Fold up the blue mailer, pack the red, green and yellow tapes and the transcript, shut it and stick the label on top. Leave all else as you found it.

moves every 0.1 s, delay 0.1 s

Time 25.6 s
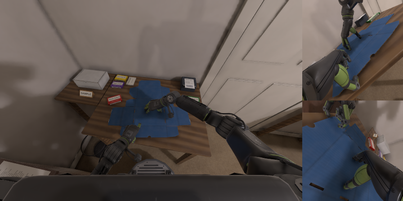C552 R506654348499598519400499500090t513495625i519600626m504600625r488602622l472599605e585596292 L480652308514592536465538414032t516486609i516422609m506456574r490460566l478461560e423616207 E500552

Rt502506501i502499500 L501490505t500499499
Rt502508501i501498500m500498500 Lt501502500
Rt502507501
Rt502505501i501498501m500499500
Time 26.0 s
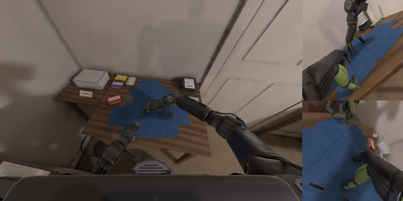C552 R506654348499598518400499500090t513495625i520601625m504599625r488602622l472599605e584596291 L480648309515591538466541415030t516484607i516422609m506456574r490460566l478461560e422616208 E500552

Rt502503501i501498501m500501500
Rt502502501i501499501
Rt502501500 L500500502
Rt502500500i502501500m500502500 L500501504
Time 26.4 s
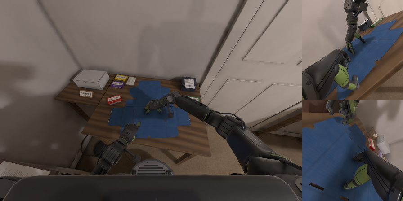C552 R506654348499598519400499500090t513495625i519600626m504599625r488602622l472599605e584596291 L480648309515591538466541415031t516485607i516422609m506456574r490460566l478461560e422616208 E500552

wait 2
Rt502500500
hold
L500501502499500500500
L501506499493500502500
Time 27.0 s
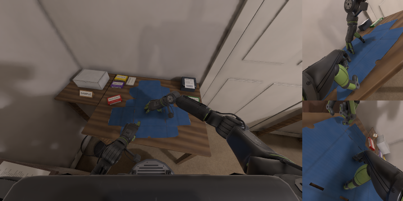C552 R506654348499598519400499500091t513494624i520600626m504600625r488602622l472599605e584596291 L480649310515591538466541415031t516485607i516422609m506456574r490460566l478461560e422616209 E500552

L501511495487500505500
Rt502499500 L501513493484500507500
L500512493484500507500
L501508496489500504500
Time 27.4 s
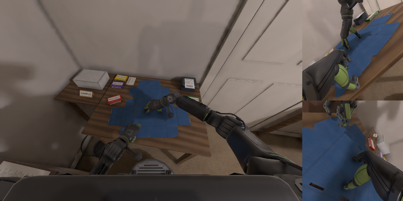C552 R506654348499598519400499500091t513494624i520600626m504600625r488602622l472599605e584596291 L480654306508598520463521409031t516485607i516422609m506456574r490460566l478461560e424619214 E500552

hold
L500500501
hold
L499501502
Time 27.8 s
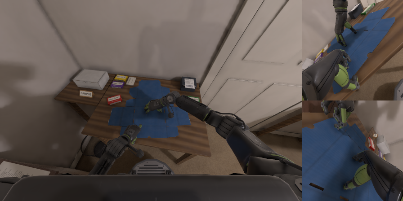C552 R506654348499598519400499500091t513494624i520600626m504600625r488602622l472599605e584596291 L480655305505599513463514408031t516485607i516422609m506456574r490460566l478461560e424619215 E500552

L500505503
L500510504
L500508506
L500503508
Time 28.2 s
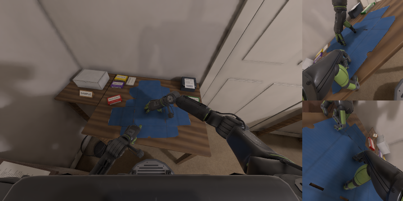C552 R506654348499598519400499500091t513494624i520600626m504600625r488602622l472599605e584596291 L480657306506599514463515408031t516485607i516422609m506456574r490460566l478461560e424620216 E500552

L500502509
L500502509t500500501
hold
L499502505
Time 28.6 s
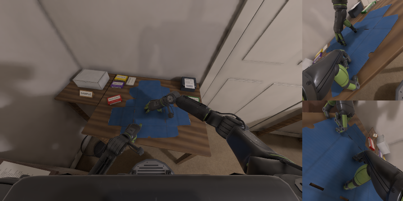C552 R506654348499598519400499500091t513494624i519600626m504600625r488602622l472599605e584596292 L480657308505599513463514408032t517486608i516422609m506456574r490460566l478461560e425620219 E500552

R504515499
Lt498498500
L500502504501500500500
L500498504507500498500
L500492504514500495500t497497500
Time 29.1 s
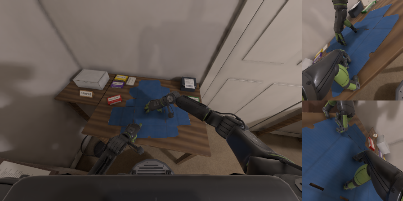C552 R506654348499598519400499500091t513494624i519600626m504600625r488602622l472599605e584596292 L480657308506598516463518409033t517487608i516422609m506456574r490460566l478461560e424620217 E500552

L500488504517500493500
L500486502517500493500t497496498
L501485504512500495500
L501485506t498495498
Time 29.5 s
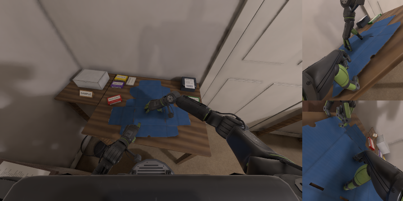C552 R506654348499598519400499500093t513493624i519601626m504600625r488602622l472599605e584596291 L480652309514592536466538414032t515486609i516422609m506456574r490460566l478461560e423617209 E500552

L501489507
Lt501499499
L500499501t502502500
hold
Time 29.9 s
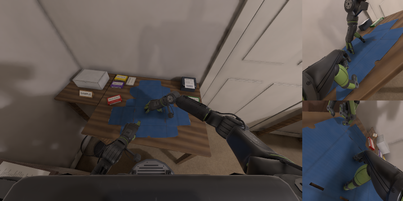C552 R506654348499598519400499500093t513493624i519601626m504601625r488602622l472599605e584596291 L480649310515591538466541415029t515483607i516422609m506456574r490460566l478461560e423616208 E500552

L500501500499500500500
L501506498493500503500
L501511495487500505500
L501512493484500506500
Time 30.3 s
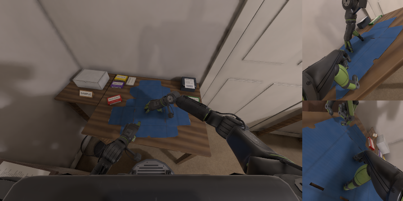C552 R506654348499598519400499501093t513493624i519601626m503601625r488602622l472599605e584596291 L480651309512594531465534413030t516485607i516422609m506456574r490460566l478461560e423617209 E500552

L500512493484500507500
L501508496489500504500
L501503499
hold
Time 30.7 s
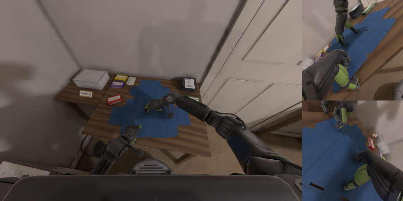C552 R506654348499598519400499500093t513493624i519601626m503601625r488602622l472599605e584596291 L480655305506599513463514408030t516485607i516422609m506456574r490460566l478461560e424619215 E500552

hold
hold
L498506505500501501500
L497510509500502501500
L498507510
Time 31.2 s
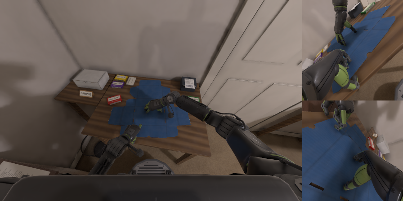C552 R506654348499598519400499501093t513493624i519601626m503601625r488602622l472599605e584596291 L480657307505599513461514409030t516485607i516422609m506456574r490460566l478461560e423620217 E500552

L499502509
L499502509
L500502509t499500501
hold
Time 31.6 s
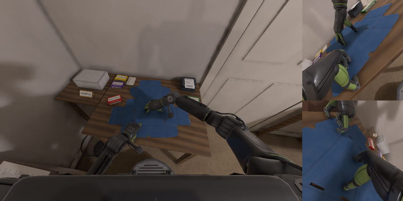C552 R506654348499598519400499501093t512493624i519601626m503601625r488602622l472599605e584596291 L479657309505599513461514409032t517486608i516422609m506456574r490460566l478461560e423620220 E500552

L500502506
Lt497497500
hold
L500502505502500499500t496496499
L500497505508501496500
L500492505514501494500t496495499
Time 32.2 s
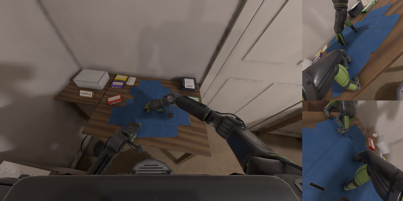C552 R506654348499598519400499501093t512493624i518601626m503601625r488602622l472599605e584596292 L479657310506599514461516409033t517487608i516422609m506456574r490460566l478461560e422620219 E500552

L500488503517500493500t496495499
L501485502517500493500
L501484504511500495500t497494498
L501484507505500498500t498494497
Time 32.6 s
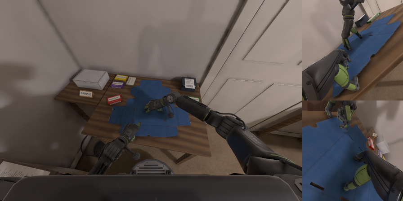C552 R507654348499598519400498501094t512492624i518601625m503601625r488602622l472599605e585596291 L479653310514593534463536414033t515487609i516422609m506456574r490460566l478461560e421617210 E500552

L501489507
Lt499493497
hold
Lt499494497
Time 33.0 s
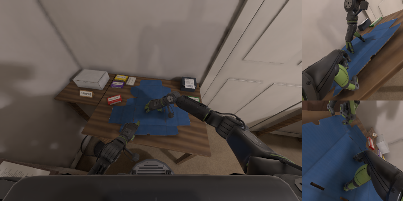C552 R507654349499598519400499501094t512492624i518601625m503601625r488602622l472599605e585596291 L479649311515592537464540416031t515486608i516422609m506456574r490460566l478461560e421616210 E500552

hold
L502493508
L503484513t500495498
L503478518
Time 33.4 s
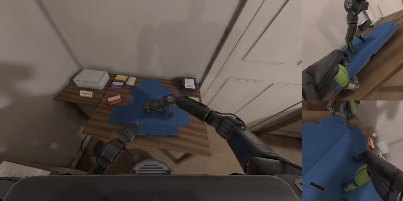C552 R507654349499598519400498501095t512491624i518602625m503601625r488602622l472599605e585596291 L479648311515592537464540416029t515483607i516422609m506456574r490460566l478461560e421616210 E500552

L502476522t500497499
L502480527t500498499
L502484531t500499500
L501490533t501500500
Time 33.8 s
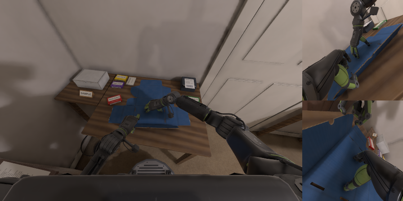C552 R506654348499598519400498501095t512491624i518602625m503601625r488602622l472599605e585596291 L480639320516591537464540416028t515482606i516422609m506456574r490460566l478461560e421620223 E500552

L500496534t500501500
L500502533
L500508531t499501501
L500512525t499502501
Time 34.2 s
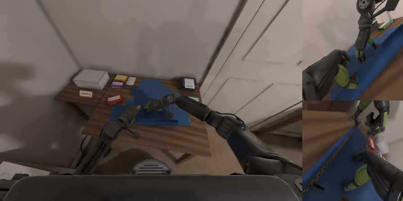C552 R506654348499598519400498501095t512491624i518602625m503601625r488602622l472599605e584596291 L480638334516591537464541416028t517482606i516422609m506456574r490460566l478461560e422622236 E500552

L500512518t498503501
L500511513t498503501
L499509511t498502501
L499503502
